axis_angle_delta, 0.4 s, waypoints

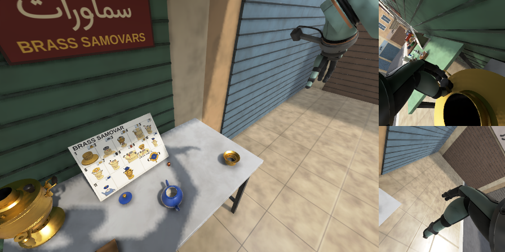R 520 -439 577, 0 0 -100, 50 -87 1, 81, tips 13 -10 103, 18 89 104, 3 90 105. L 409 638 245, 0 0 -100, 44 -90 0, 18, tips 13 -24 104, 20 -55 105, 6 -55 105. Base. Camera 111 -8 742, 80 -9 -60, -10 -99 1

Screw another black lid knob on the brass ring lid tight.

right position: -0.1 0.0 0.0; rotation: 0.86 0.52 -0.01 0.1; thumb: 0.0 0.0 0.0
left position: 0.0 0.1 0.0; rotation: 0.00 0.00 -1.00 39.6; gripper: 0.3; thumb: 0.2 -1.6 -0.5; index: -0.1 0.8 -0.2; middle: 0.0 0.7 -0.3
base: 0.0 0.0 0.0
